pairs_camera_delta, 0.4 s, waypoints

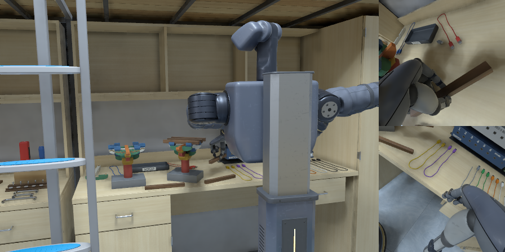R 552 141 1502, -16 98 -10, -40 3 92, 96, tips 15 -12 123, 21 106 124, 4 106 125, -13 107 122, -28 104 102. L 160 174 1735, 2 99 11, 87 3 -49, 5, tips 16 -32 124, 16 -61 126, 6 -44 67, -10 -41 60, -22 -40 54. Base. Camera 478, -2 -99 -11

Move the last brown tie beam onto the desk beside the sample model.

R: position x=+0 y=+0 z=+0 | L: position x=+0 y=+51 z=+6 rotation rx=+0.1 ry=+0.0 rz=+0.0 grip=-5 thumb thumb_x=+2 thumb_y=-6 thumb_z=-1 index index_x=+1 index_y=+6 index_z=-2 middle middle_x=+0 middle_y=+0 middle_z=+0 ring ring_x=+0 ring_y=+0 ring_z=+0 little little_x=+0 little_y=+0 little_z=+0 | base forward=+0 left=+0 turn_left=+0.0
